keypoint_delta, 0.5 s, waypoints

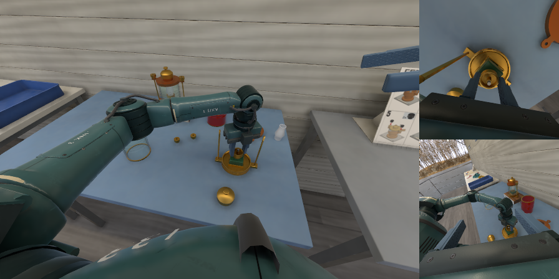R 250 79 227, -86 31 42, 46 7 89, 110. L 104 416 369, 0 100 -1, 96 1 27, 39. Base. Head 13 44. Camera 489, 0 69 72, 100 0 0

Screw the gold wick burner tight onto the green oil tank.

R500500500 L500501500481499447519501553 B500500500
